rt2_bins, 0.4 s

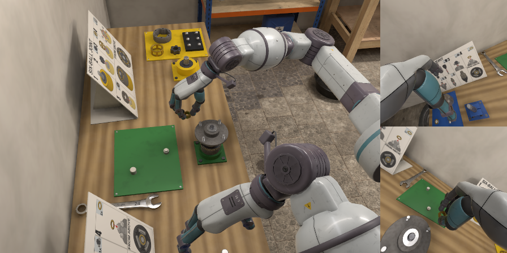R 611 -583 981, 3 0 -100, 99 -13 3, 15, tips 22 39 153, 34 73 154, 9 75 155. L 705 -56 1178, 0 0 -100, -100 0 0, 119, tips 21 14 152, 30 -130 154, 6 -130 154. Base. Camera 857 223 1876, -20 -62 -76, -96 30 1

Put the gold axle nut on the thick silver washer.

0 86 167 137 127 128 155 254 128 128 128 128 128 128 128 128 128 128 128 128 128 128 128 0 128 128 128 128 128 128 128 128 128 128 128 128
